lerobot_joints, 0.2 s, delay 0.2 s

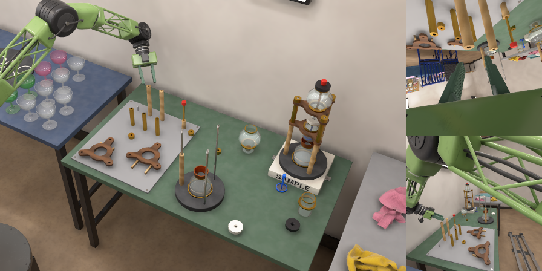R joints -13 55 72 -44 86 -44, 969 47 209, -21 -76 -61, 96 -27 0, 42. Torso joints 571. Base. Camera 195 -1518 1556, 41 59 -69, 84 -54 4
{"j1.pos": -13.5, "j2.pos": 55.2, "j3.pos": 72.0, "j4.pos": -43.8, "j5.pos": 86.3, "j6.pos": -44.0, "grip.pos": 40, "t1.pos": 571.1, "forward.pos": 0.0, "left.pos": 0.0, "turn_left.pos": 0.0}

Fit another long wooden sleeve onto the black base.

{"j1.pos": -13.7, "j2.pos": 56.3, "j3.pos": 71.8, "j4.pos": -43.7, "j5.pos": 85.8, "j6.pos": -43.2, "grip.pos": 41, "t1.pos": 571.3, "forward.pos": 0.1, "left.pos": 0.0, "turn_left.pos": 0.0}
